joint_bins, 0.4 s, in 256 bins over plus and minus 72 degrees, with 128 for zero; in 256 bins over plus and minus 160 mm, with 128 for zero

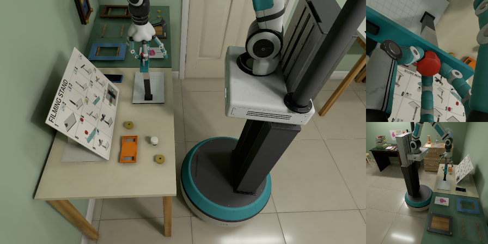R joints 10 16 118 0 46 -86, 510 -77 1031, 0 0 -100, 23 97 0, 26, tips 0 -21 146, 88 -29 146, 13 19 145, -11 16 146, -88 -29 145. Torso joints 739. Base. Camera 281 753 1647, 3 -62 -78, -99 -11 5

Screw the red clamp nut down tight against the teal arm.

128 128 128 128 128 207 17 128 129 127 128 128 128 128 127 128 129 128 127 128 128 128 128 128 128 128
